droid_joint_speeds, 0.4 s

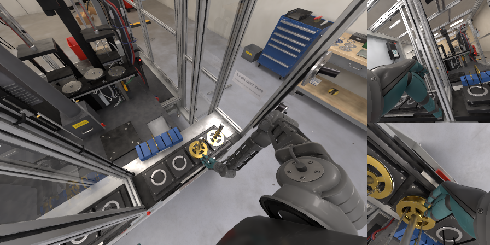R joints 31 60 -114 102 -36 -53 -50, 301 -341 103, 97 -4 -24, -24 2 -97, 0, tips 13 39 124, 24 54 125, 4 52 125, -13 48 121. L joints 12 58 -115 126 -83 -100 131, 174 183 279, 65 -17 -74, -76 -20 -62, 96, tips 15 12 123, 21 -106 124, 4 -106 125, -13 -107 122. Torso joints 638. Base. Camera 210 -48 986, 38 -37 -85, -70 -72 0

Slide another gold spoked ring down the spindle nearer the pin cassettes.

[0.02, 0.05, -0.03, -0.02, -0.12, 0.12, 0.00, 1.00, 0.003, -0.001, 0.000, -0.002, -0.006, -0.002, 0.000, 0.000, 0.000, 0.001, -0.003, -0.001, 0.00, 0.00, 0.00, 0.00, 0.00, 0.00, 0.00, 0.00, 0.000, 0.000, 0.000, 0.000, 0.000, 0.000, 0.000, 0.000, 0.000, 0.000, 0.000, 0.000, 0.000, 0.000, 0.000, 0.000]
